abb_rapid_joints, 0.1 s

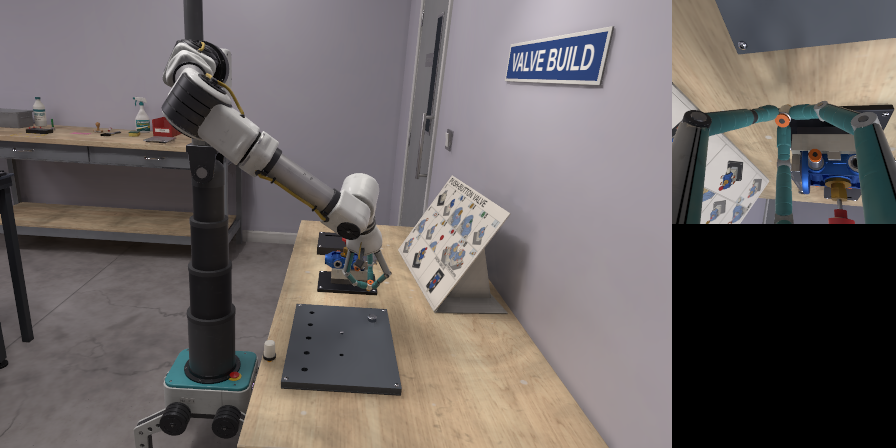R joints 64 74 -98 82 -58 46 25, 502 -370 938, 18 45 -87, -79 59 14, 12, tips 0 -13 199, 11 7 199, -11 6 200. Torso joints 538. Base. Camera 395 -1434 1431, 1 95 -31, 100 1 6
MoveAbsJ [63.8,74.3,-98.0,81.6,-57.8,46.2,25.0], vmax, fine, tool0;
g_MoveTo 12.5;
Set_thumb [0.0,-13.0,199.3];
Set_index [11.0,6.6,199.3];
Set_middle [-10.6,5.8,199.6];
Set_torso [537.9];
Set_base [0.0,0.0,0.0];

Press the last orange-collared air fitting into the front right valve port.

MoveAbsJ [59.4,75.0,-97.5,78.1,-42.1,49.6,33.1], vmax, fine, tool0;
g_MoveTo 0.0;
Set_thumb [0.0,-7.4,197.8];
Set_index [3.3,2.5,196.4];
Set_middle [-3.2,-0.6,196.6];
Set_base [-0.2,0.1,0.0];
